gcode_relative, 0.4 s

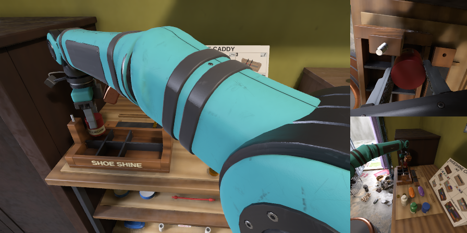R 437 793 919, 0 0 -100, 79 62 0, 50. Camera 98 366 1245, 77 32 -55, 38 -92 -1

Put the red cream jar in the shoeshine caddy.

G91 G1 X1.0 Y-0.3 Z-17.4 A0.0 B0.0 C0.0 S40.4
